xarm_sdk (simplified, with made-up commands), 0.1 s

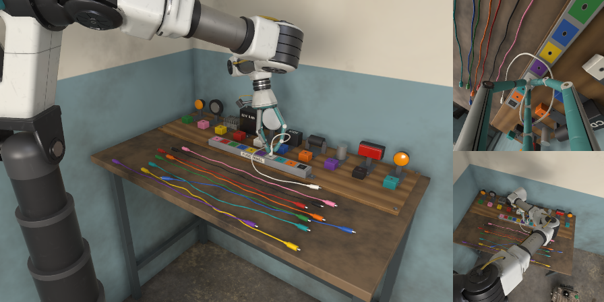R 491 -508 65, -25 -18 -95, 86 -49 -14, 11, tips 0 -11 198, 10 6 197, -12 5 199. Base. Camera -589 -516 608, 88 13 -46, 14 -99 -1
arm.set_servo_cartesian([490.8, -507.8, 65.2, -171.8, 16.4, 62.9])
arm.set_gripper_position(55)
arm.move_thumb(0.0, -11.3, 197.9)
arm.move_index(9.7, 6.5, 197.4)
arm.move_middle(-12.3, 5.0, 198.7)
base.move(0.0, 0.0, 0.0)

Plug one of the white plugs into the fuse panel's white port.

arm.set_servo_cartesian([490.3, -507.9, 74.8, -176.4, 7.2, 61.9])
arm.set_gripper_position(42)
arm.move_thumb(0.0, -10.7, 197.7)
arm.move_index(8.7, 6.3, 196.9)
arm.move_middle(-10.4, 3.1, 197.8)
base.move(-0.1, 0.1, 0.0)
